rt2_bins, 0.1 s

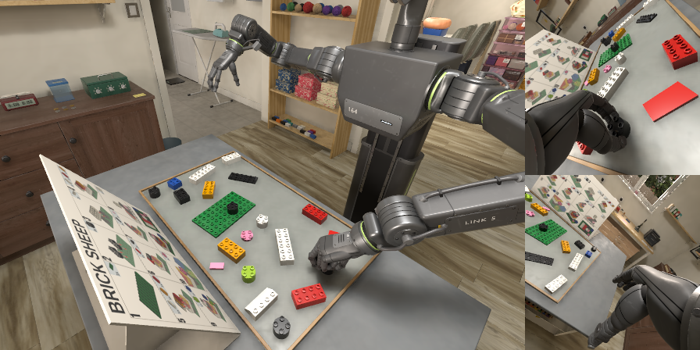R 366 -435 241, 0 0 -100, 100 0 0, 81, tips 13 -10 103, 18 89 104, 3 90 105, -11 90 102, -24 88 86. L 517 194 26, 0 0 -100, -61 79 0, 28, tips 13 -18 105, 20 -59 105, 5 -59 105, -9 -34 56, -18 -32 50. Base. Camera 864 376 535, -52 -62 -59, -77 63 1

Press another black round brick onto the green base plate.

0 128 128 128 128 128 128 0 128 128 128 128 128 128 128 128 128 128 128 128 128 128 128 128 128 131 128 128 128 170 128 127 128 128 129 128 128 128 128 128 128 128 128 128 128 128 128 128
